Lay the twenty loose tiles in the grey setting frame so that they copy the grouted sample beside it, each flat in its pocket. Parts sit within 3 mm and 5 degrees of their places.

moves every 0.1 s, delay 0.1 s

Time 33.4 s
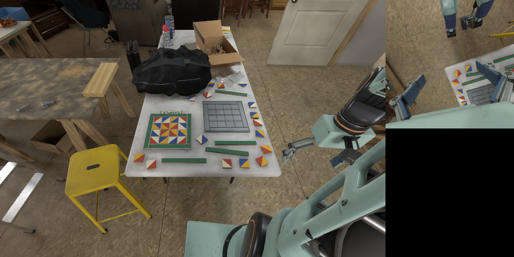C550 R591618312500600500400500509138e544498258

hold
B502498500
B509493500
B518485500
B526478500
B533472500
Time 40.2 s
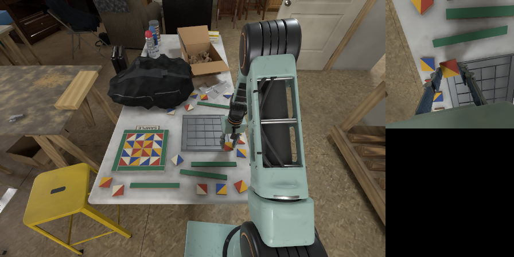C550 R544679374500600499400500492047e534537325

R466506548501503500500
R467510546501503500500
R474512536502503500500
R483512524502502500500
R491508513
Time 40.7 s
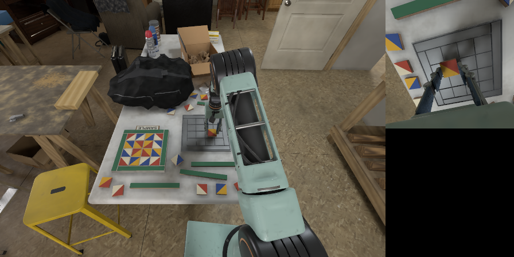C550 R526683398501600499400501498047e523554333

hold
hold
R501500499
hold
hold
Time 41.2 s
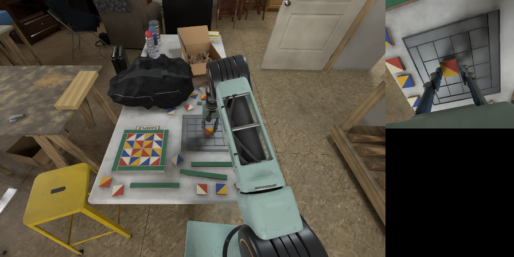C550 R524685401500600500400500499047e522558334

R501501497
R502502495500501500500
R501504495
R501505497
R500507499
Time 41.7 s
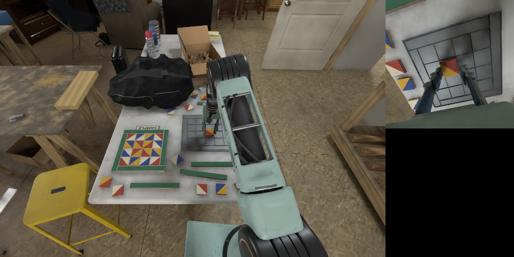C550 R524687399500600500400500500047e522557334

R500506500
R500504500
R500502500500500500510
R500501500500500500506
hold
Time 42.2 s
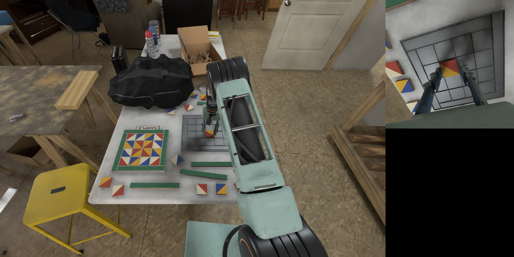C550 R524689399500600500400500500053e522559335

hold
hold
hold
R501495500
R502489499500500500508
R511485498
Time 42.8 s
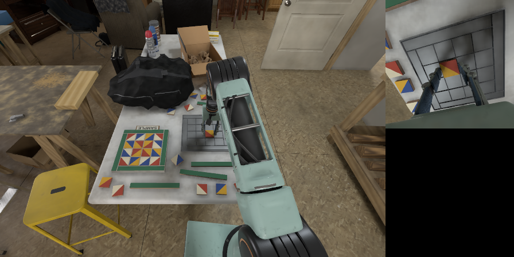C550 R524688399500600500400500500054e522559334

R523485496e510487497
R543489493e521487498
R558496489e532490499
R569502487499501501500e540496501
R567506487e540501501
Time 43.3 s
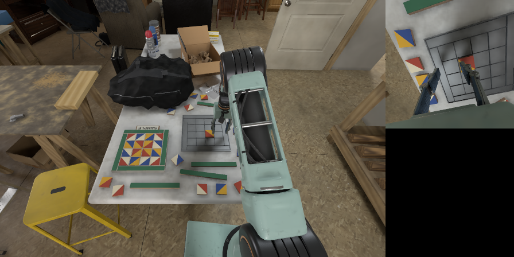C550 R542682396500600501400500500061e531552333

R552509490500501500500e532504501
R537510492
R519506496
R506503499
hold
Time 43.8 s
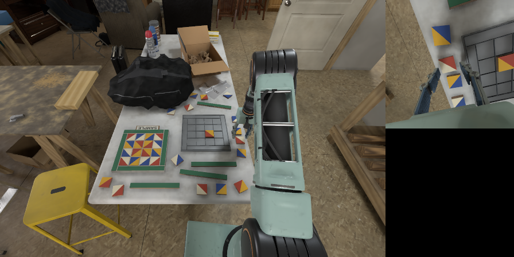C550 R567686392499600500400499501061e546553334

hold
hold
R502502497
R503506495
R502509496500501500500
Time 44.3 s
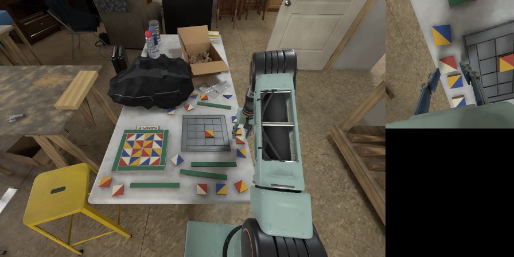C550 R567686392500600500400500501061e546554334

R500510497
R500508499
R500505499
R500502500
hold
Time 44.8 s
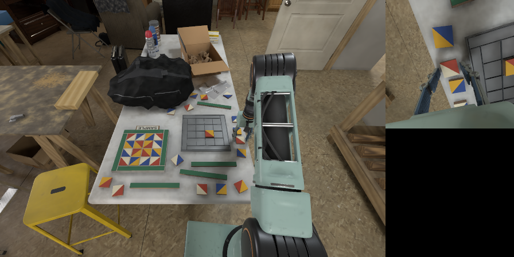C550 R568691390500600500400500502061e547556335

R500500500500500500483
hold
hold
hold
hold
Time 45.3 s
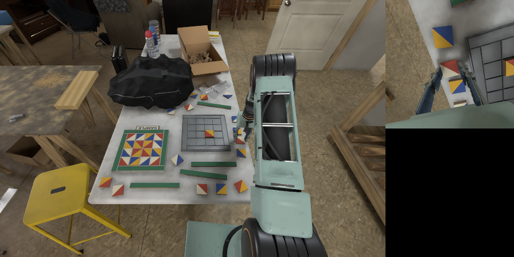C550 R568691390500600500400500502047e547556335

hold
R500494500500500500496
R499487500500499500500
R497480500500494500500
R493479500500488500500
R486484499499479500500
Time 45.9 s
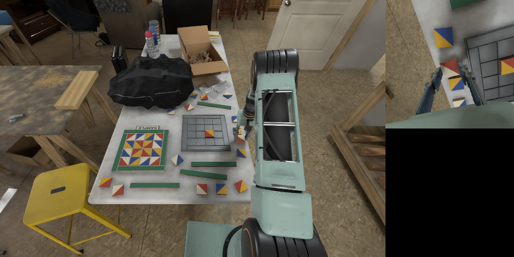C550 R567686390500600500400500498047e547552333

R479491497499471500500
R477496498500466500500
R476499497500463501500
R476500497500463501500
R475499498500463500500
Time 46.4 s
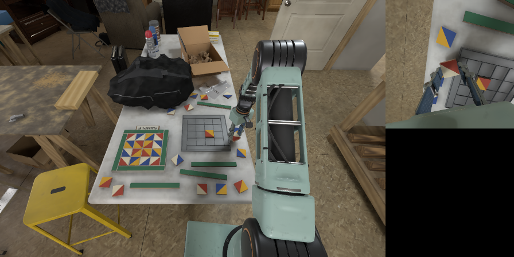C550 R557681388500600500416500446047e546547331

R475500497500463500500
R476501497500463500500
R477502497500464501500
R478504498500467501500
R482506498500474500500
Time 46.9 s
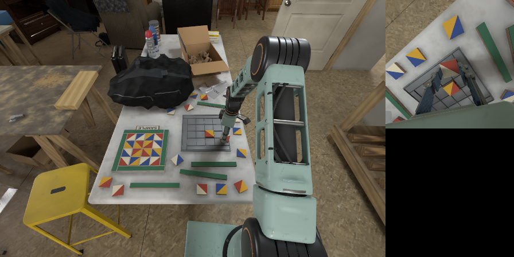C550 R544682387500600500471500404047e546545330

R487507498500481500500
R493505499500490500500
R498502500500497500500
hold
hold
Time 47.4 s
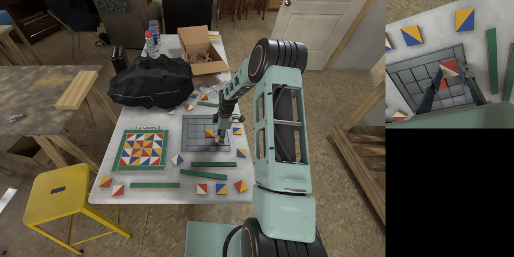C550 R538684386500600500500500400047e545547331

hold
R501504500
R502508501
R502510501
R501509500
R500506500
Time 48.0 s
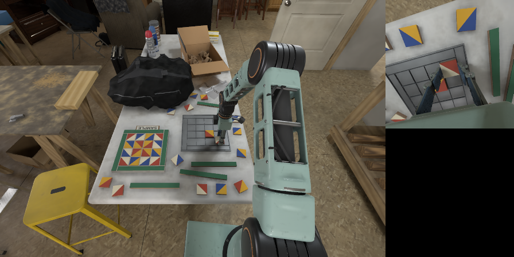C550 R538687386500600500500500400047e546549332

R500503500500500500510
R500502500500500500506
hold
hold
hold
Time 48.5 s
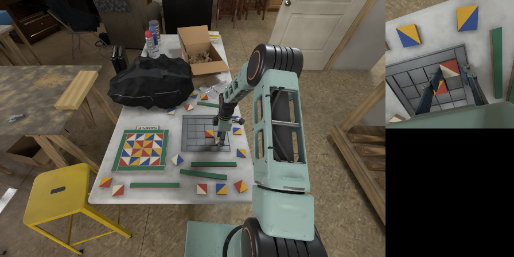C550 R538689386500600500500500400053e546550332

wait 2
R500495500
R500490498500500500484
R497486492
R494486483
R488490467
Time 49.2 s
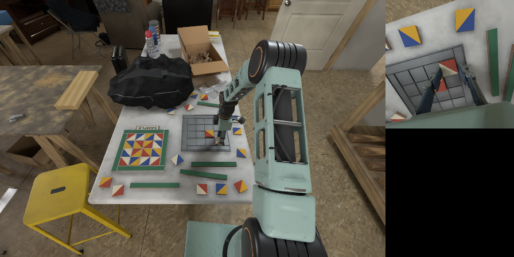C550 R538685385500600500500500400043e545547331

R483495454e484475486
R480501447e480478487
R481505448e481484489
R486507458e485491494
R490508471
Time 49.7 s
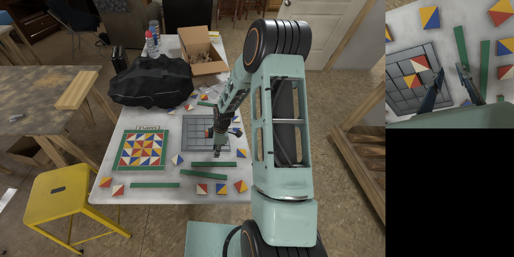C550 R530684361500600501500501400037e538535324

R494506485
R498503495
hold
R500500500
hold
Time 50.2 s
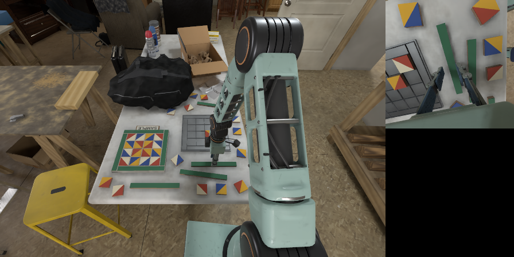C550 R527686353500600500500500400037e534534323

hold
R501503497
R503506494
R503510495
R502511497
R500509499
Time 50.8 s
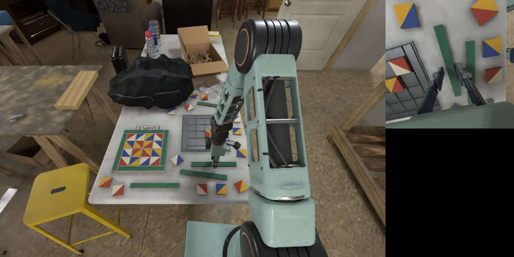C550 R528689352500600500500500400037e534536325

R500505500
hold
hold
R500500500500500500482
hold
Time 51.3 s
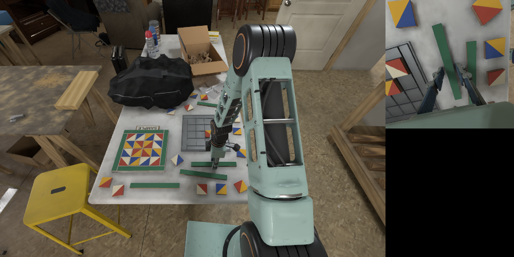C550 R528692351500600500500500400037e534538326

hold
hold
hold
hold
R500500500500500500495
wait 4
R500491500
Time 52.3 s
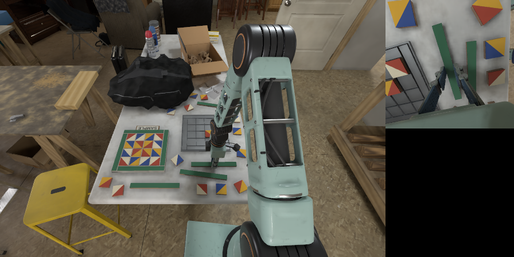C550 R528692351500600500500500400024e534538326

R500481502
R498477510
R495480522
R491490539
R489499550
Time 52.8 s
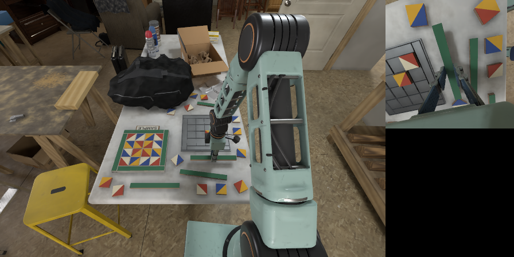C550 R526683358500600500500500400024e535533322

R490505546
R493507535
R496505518
R499502506
hold
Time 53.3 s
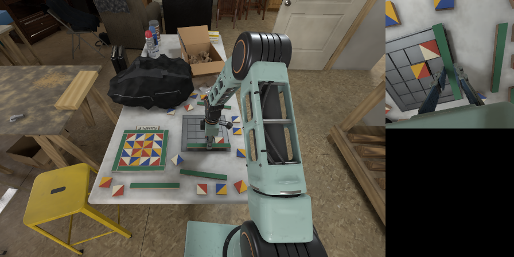C550 R522685376500600500500500400024e535542328

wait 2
R500499500
R499501500
R499505500
R499509500
R500509500
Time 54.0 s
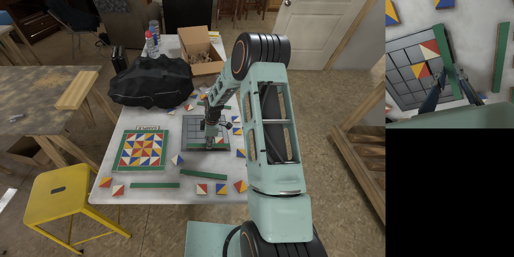C550 R522685376500600500500500400024e535543329

R500507500
R500504500
R500503500500500500510
R500501500500500500505
hold
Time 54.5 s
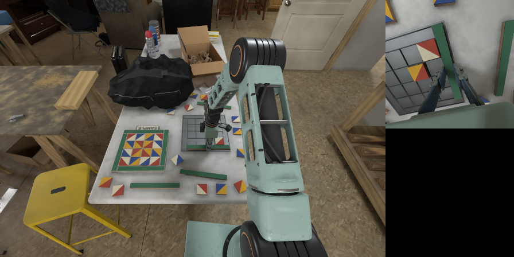C550 R522689376500600500500500400024e534546330

hold
hold
hold
R500495500
R500489498500500500508
R498486491500501500500
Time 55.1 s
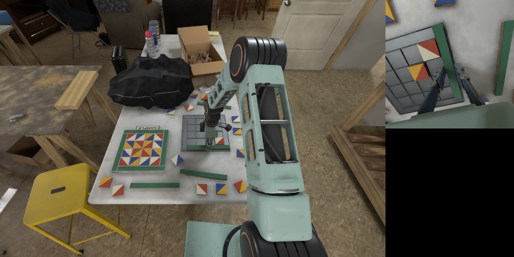C550 R522688376500600500500500400029e534545330

R495485480500502500500
R490489463500504500500
R486495449499505500500
R485502441499506500500
R485506442500506500500
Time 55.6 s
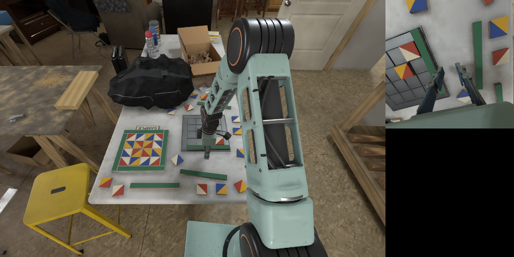C550 R517683358500600500494500400037e530535323

R489508453500505500500
R492508467499504500500
R496506483
R498503494
hold
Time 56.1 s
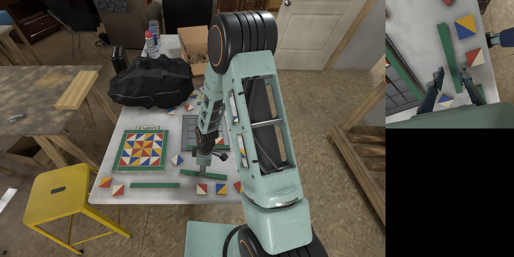C550 R513686339500600500487500401037e521531319

hold
R500500500
hold
R500501499
R502503497
R503506494
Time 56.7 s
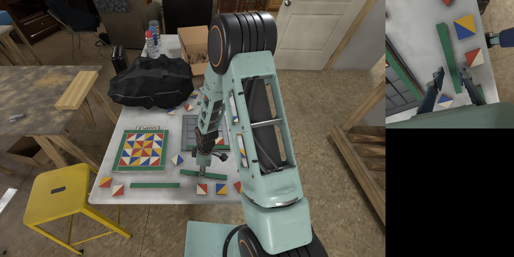C550 R513687339500600500487500401037e521532319

R503509495
R501510497
R501508499
R500505500
R500502500
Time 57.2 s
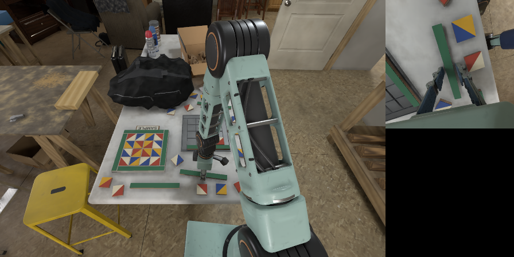C550 R514691337500600500487500401037e520535322

hold
hold
R500500500500500500483
hold
hold
hold
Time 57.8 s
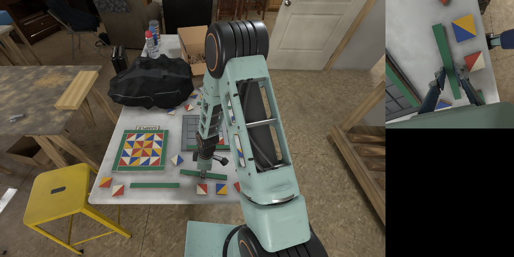C550 R514692337500600500487500401024e520535322

hold
hold
R500500500500500500495
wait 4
R500492500
R501484502500501500500
R504476508500505500500
R509474518500511500500
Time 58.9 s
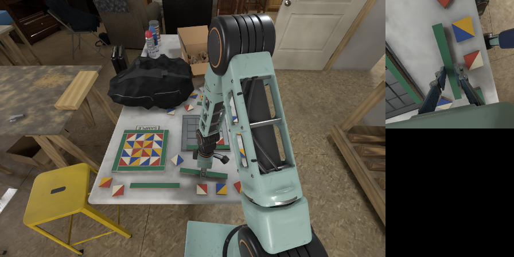C550 R514687338500600500485500401024e521533320

R516478534500519500500e514491494
R523486547500527500500
R527494555500531500500
R528498558500532500500
R529500559501533499500
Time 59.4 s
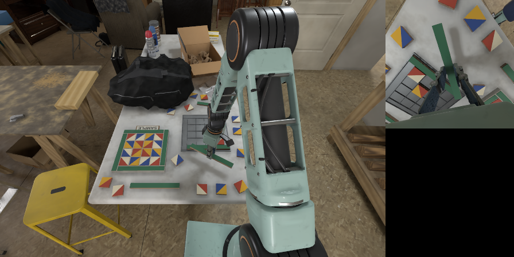C550 R525679360500600499444499417024e528530319

R529500558501533499500
R529501559501533500500
R528502558501533500500
R528506558502533499500
R526510554502530499500
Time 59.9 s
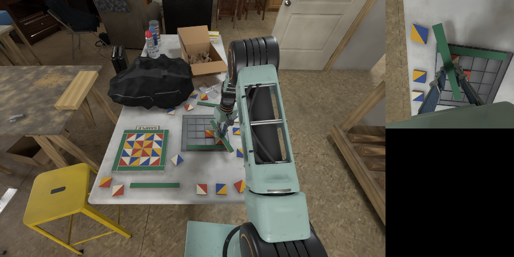C550 R540679392499600498406499467024e532546330

R522513544502524499500
R515513531502517500500
R507508516502509500500
R502503506
hold
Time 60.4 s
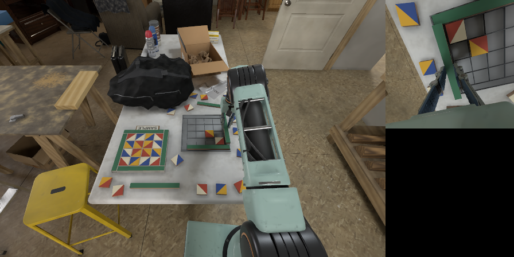C550 R548685409499600499400499500024e536566338

hold
R500499500
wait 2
R499501500
R498503500
R497505500
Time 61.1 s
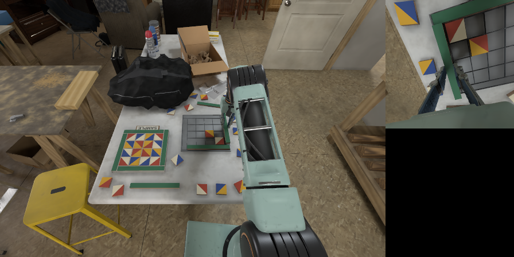C550 R548685410500600500400500499024e535566338

R498506500
R500507500
R500507500
R500504500
R500502500500500500510
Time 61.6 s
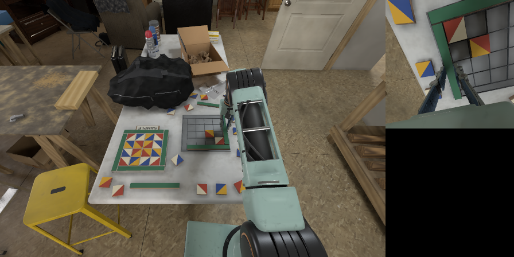C550 R547689409500600500400500499024e535568339

R500501500500500500505
hold
hold
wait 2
R501494500
R502488500500500500532
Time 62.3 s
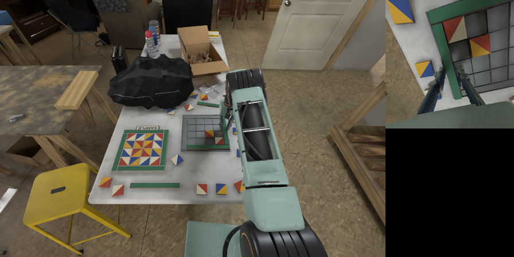C550 R547689410500600500400500499029e535569339

R508486499500501500500
R516489497500502500500
R529495494500504500500
R537501493500505500500
R535505493500505500500
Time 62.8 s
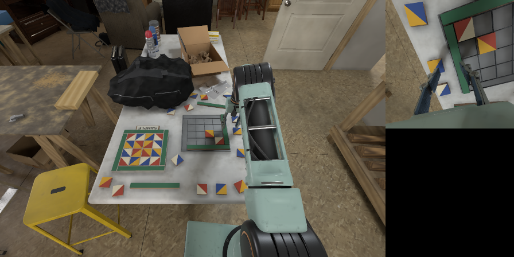C550 R557684408500600500400500504061e539564338

R526506495500504500500
R514504497
R505502499
hold
hold
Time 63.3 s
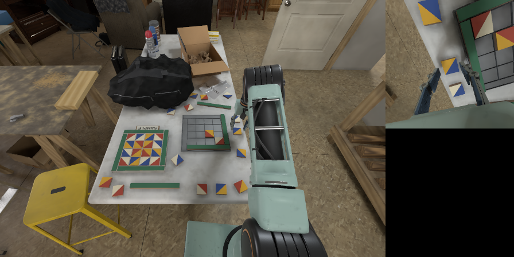C550 R566686406500600500400500508061e545565338

hold
R499507501
R498513501
R499513500
R500508500500499500500
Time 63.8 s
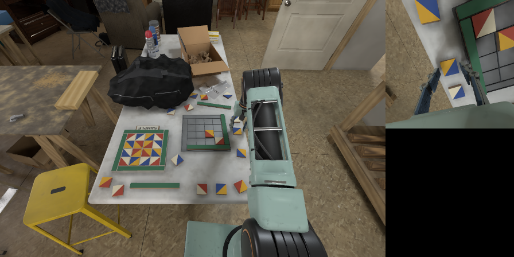C550 R566690406500600500400500508061e545568338

R500503500
hold
R500500500500500500484
hold
hold
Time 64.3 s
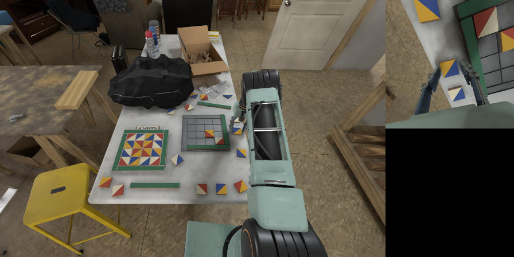C550 R566691407500600500400500507057e545569339

hold
hold
hold
R500493499500500500496
R498485499
R490478497e487481496
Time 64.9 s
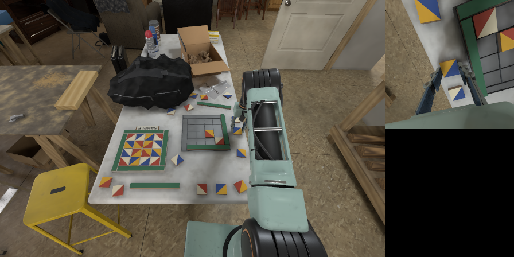C550 R566689406500600500400500507047e545568338

R479476493e480475494
R460480486499498499500e473470491
R445487480499497499500e466471489
R435495477499497500500e461476488
R433499477499497500500
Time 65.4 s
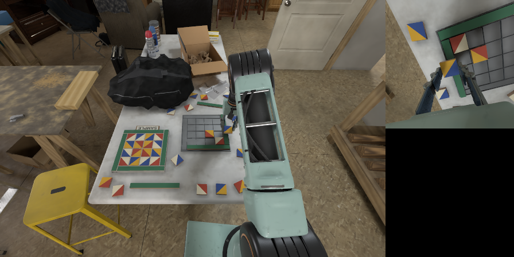C550 R550680400501600500400501505047e534554334

R434504477499497500500
R438508478500497500500
R450510482500498501500
R465510487
R483507493499499501500
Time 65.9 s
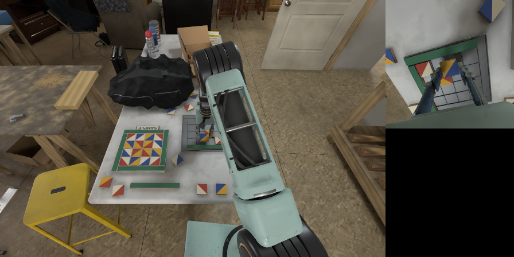C550 R515683388501600500400501500047e514548328

R494503498
hold
R500500500
hold
hold
R500504500
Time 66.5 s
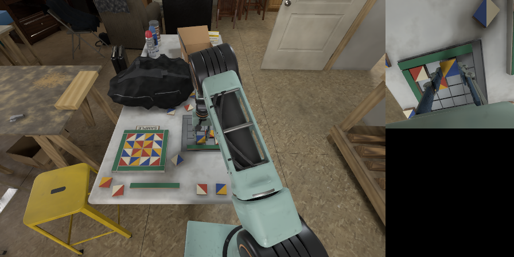C550 R512685386500600499400500499047e512549328

R500508499
R500510499
R500508500501499500500
R500506500
R501503500500500500510
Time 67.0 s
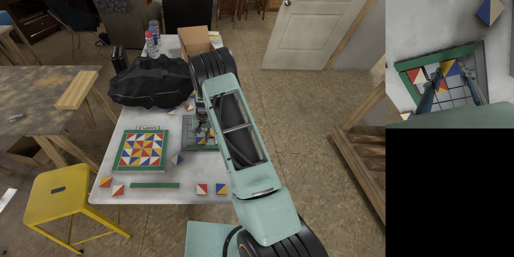C550 R511688386500600500400500498047e512552329

R501501500500501500506
hold
hold
hold
hold
R499494500
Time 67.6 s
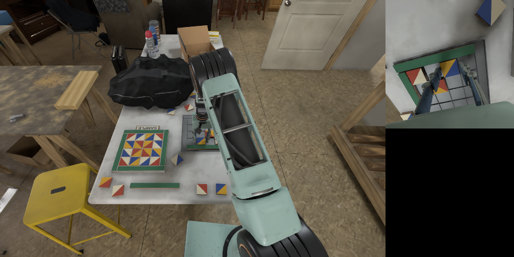C550 R512689386500600500400500499053e512552329

R498487499500499500484
R493481493500494500500
R486481484499488499500
R473486472500479500500
R462492461500471500500
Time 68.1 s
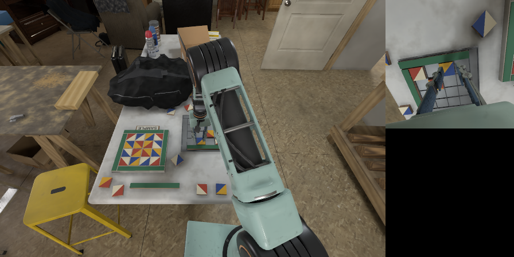C550 R507681381500600500401500486037e511546326

R457497454499467500500
R453499451499464500500
R453500451499463500500
R454500451499464500500
R454501451499464500500
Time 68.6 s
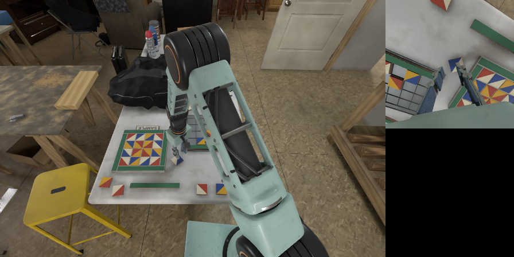C550 R483680356500600500430500429037e503535315

R454502451500464500500
R455507452500464500500
R457511455499466500500
R466514465499474500500
R477514475499482500500
